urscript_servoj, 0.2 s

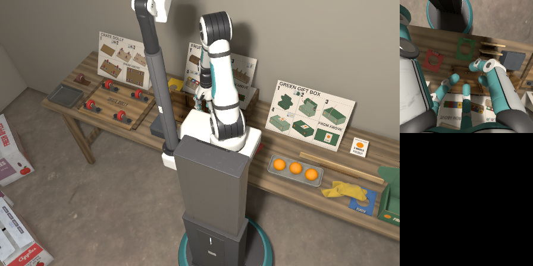R joints -38 18 136 11 33 -15, 307 228 355, -15 1 -99, 71 69 -10, 109, tips 0 -118 127, 22 -7 147, 20 28 147, -20 28 147, -22 -7 147. Torso joints 977. Base. Camera -729 -339 1653, 54 32 -78, 44 -90 -7
servoj([-0.6657, 0.3106, 2.3674, 0.1886, 0.5810, -0.2637])
rq_move(79)
set_thumb([0.000, -0.118, 0.127])
set_index([0.022, -0.007, 0.147])
set_middle([0.020, 0.028, 0.147])
set_ring([-0.020, 0.028, 0.147])
set_little([-0.022, -0.007, 0.147])
set_torso([0.977])
set_base([0.000, 0.000, 0.0000])

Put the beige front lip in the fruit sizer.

servoj([-0.5209, 0.2894, 2.3964, 0.1428, 0.5860, -0.3567])
rq_move(77)
set_thumb([0.000, -0.119, 0.127])
set_index([0.021, -0.007, 0.146])
set_middle([0.020, 0.029, 0.147])
set_ring([-0.020, 0.029, 0.147])
set_little([-0.021, -0.007, 0.146])
set_base([0.000, 0.000, 0.0006])
